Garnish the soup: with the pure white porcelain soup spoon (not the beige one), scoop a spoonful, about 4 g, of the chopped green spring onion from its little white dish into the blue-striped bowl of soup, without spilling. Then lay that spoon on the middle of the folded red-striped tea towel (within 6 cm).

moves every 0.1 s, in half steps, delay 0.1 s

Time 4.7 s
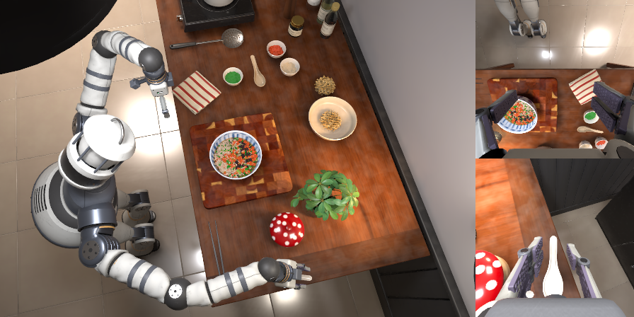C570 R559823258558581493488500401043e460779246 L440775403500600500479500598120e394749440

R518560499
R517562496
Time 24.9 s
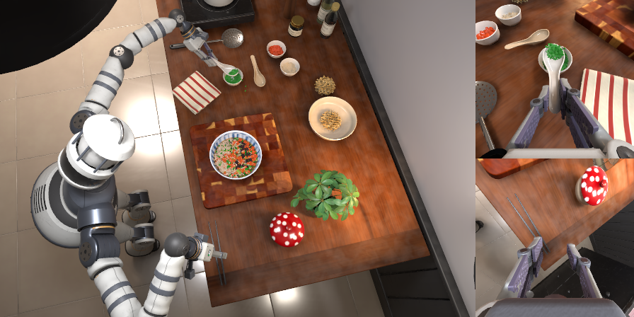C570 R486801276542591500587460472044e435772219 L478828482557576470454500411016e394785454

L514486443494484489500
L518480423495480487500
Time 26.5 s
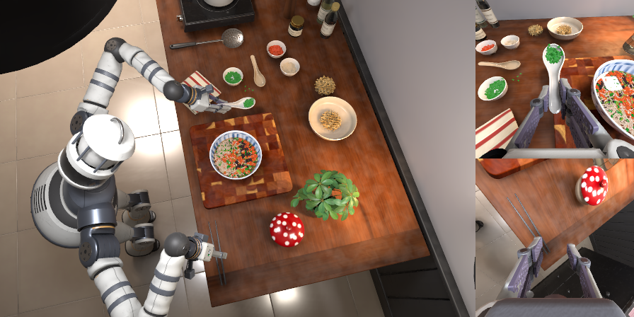C570 R486801276542591499587459472044e435772219 L491808416574566511515500401016e397770450

L494492397497474501500
L493492399498474499500
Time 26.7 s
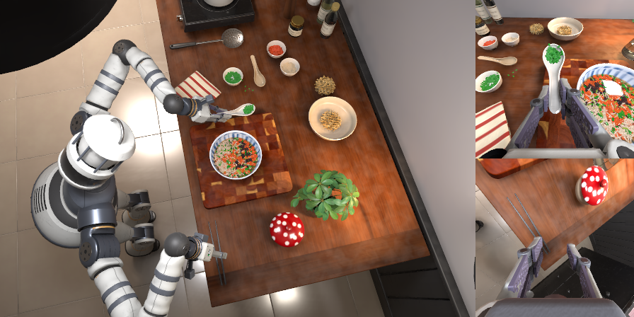C570 R486801276542591499587460472044e435772219 L491807403572567519526499404016e406766444

L491496398498474504500
L489496399498474506500
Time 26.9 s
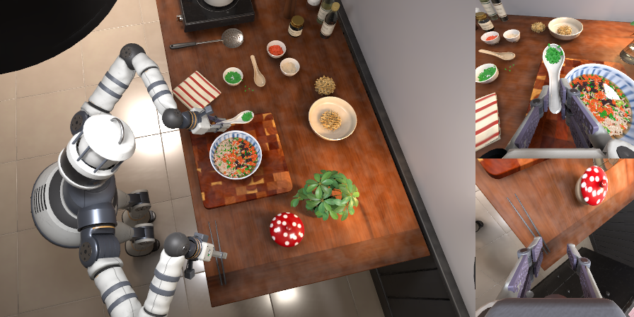C570 R486800276542591499587459472044e435772219 L490806393570567526535499406016e415761436

L487494399495474507500
L485494398493474506500
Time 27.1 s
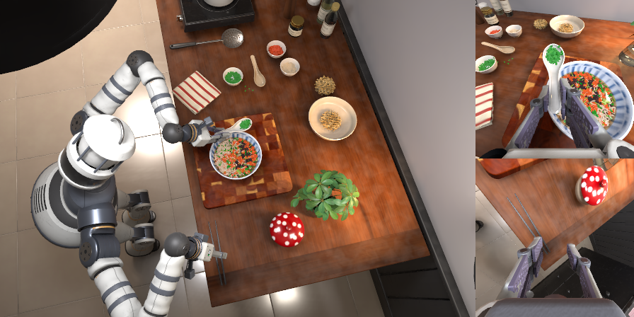C570 R486801276542591499587459472044e435772219 L489805383566568532544499410016e422757425

L487494399492474508500
L486494405489474510500
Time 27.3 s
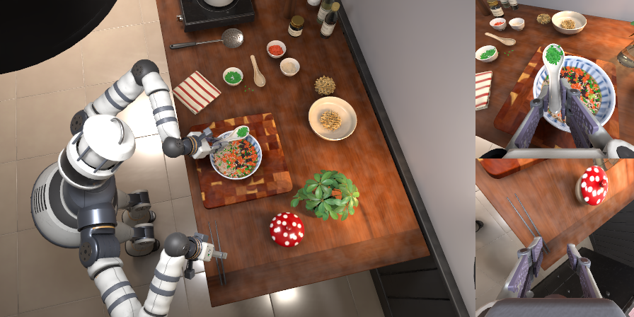C570 R486801276542591499587459472044e435772219 L488805375562570535550499414016e428755414

L490492417486478512500
L492488438480484511500
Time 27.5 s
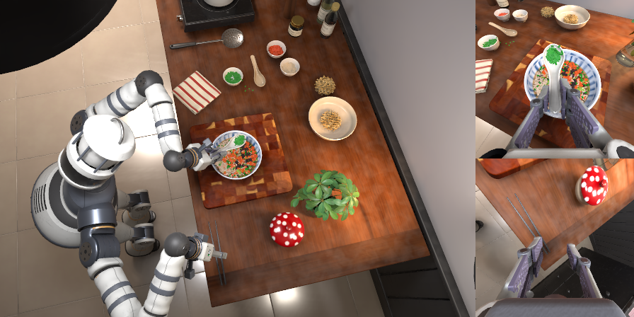C570 R486801276542591499587459472044e435772219 L486804365557573539558498419016e432754403

L496484459474488510500
L500480485469494511500
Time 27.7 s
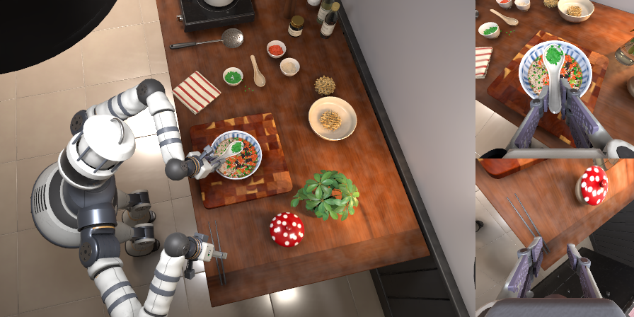C570 R486801276542591499587459472044e435772219 L485803356549578539566496425016e433754397

L504478502466498509500
L504478511461500509500
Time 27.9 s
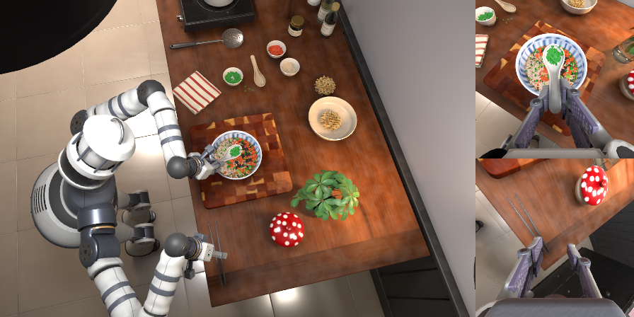C570 R486801276542591500587459472044e435772219 L485801353545584532568491427016e434754398

L504478515460500511500
L505478518460500511500
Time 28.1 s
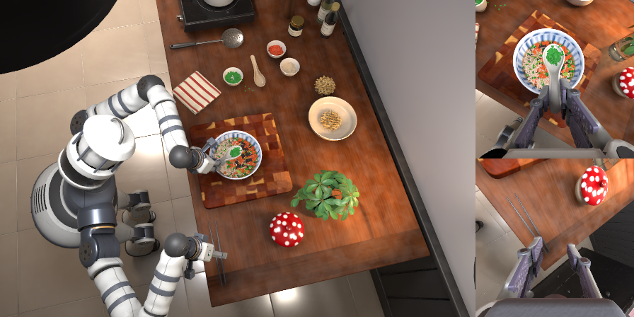C570 R486801276542591500587459472044e435772219 L485799354542589520569484429016e433755403

L505480519463500510500
L506482522463500510500
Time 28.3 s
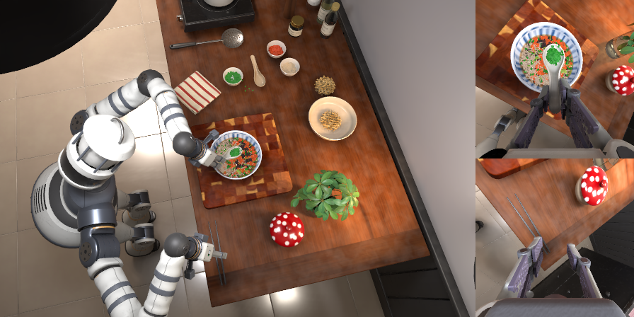C570 R486801276542591500587460472044e435772219 L486796356538592507569477432016e432757409

L508484523460500511500
L508486523460500511500
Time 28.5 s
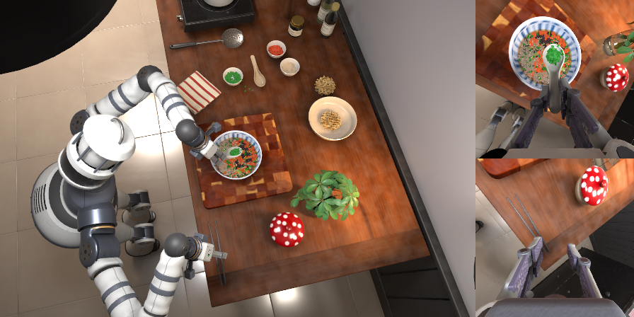C570 R486801276542591500587460472044e435772219 L486795358535594495570471435016e430759415

L507486525460500511500
L506488527462500512500e491540542
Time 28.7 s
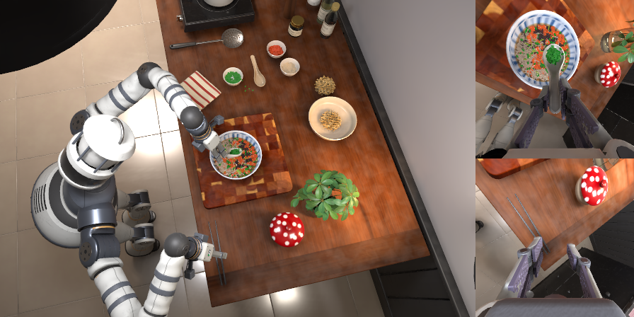C570 R486801276542591500587460472044e435772219 L487793360531593482572465440016e429762420

L508490527462500512500
L510494528463500510500
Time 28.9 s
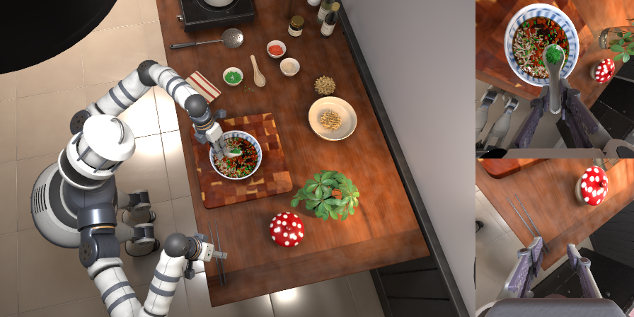C570 R486801276542591500587460472044e435772219 L487792362528592472573461443016e428766424

L510496528461500509500
L507498529460500511500
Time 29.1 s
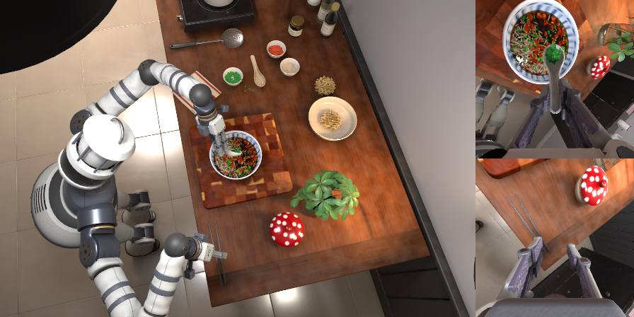C570 R486801276542591500587460472044e435772219 L489791366523587457575456450016e427770428

L507500529460500511500
L509500530462500512500
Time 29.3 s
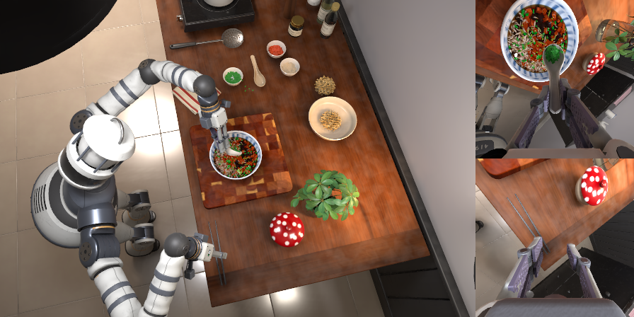C570 R486801276542591500587460472044e435772219 L489791369520581446576452457016e426774431

L509502530462500512500
L509506530462500512500
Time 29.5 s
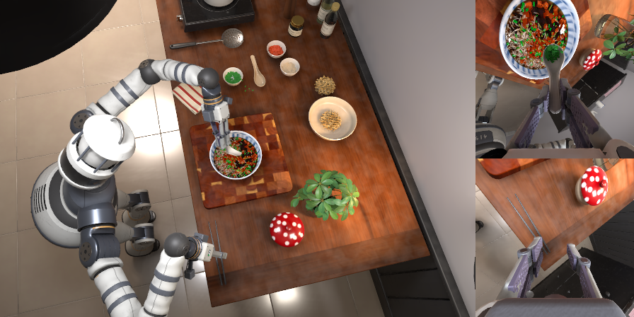C570 R486801276542591500587460472044e435772219 L490791372517574435578450463016e425778433

L509508530461500509500
L509508530461500509500
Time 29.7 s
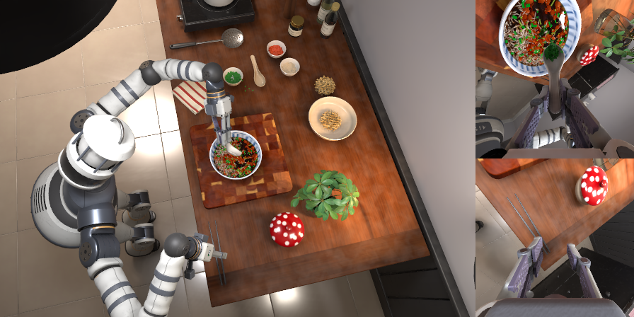C570 R486801276542591500587460472044e435772219 L491791375514565426580449470016e424782435

L509510530462500512500
L507512529462500512500
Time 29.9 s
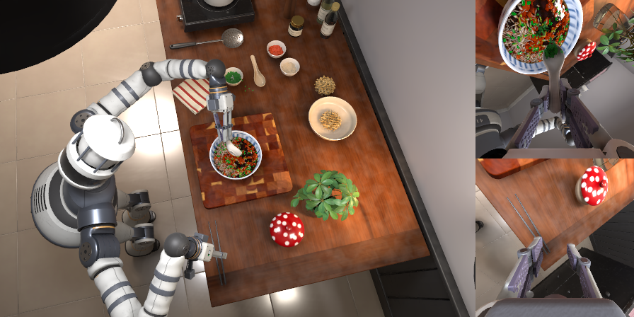C570 R486801276542591500587460472044e435772219 L492792377512558419582448475016e424787436

L508512527463500510500
L508510523466500509500
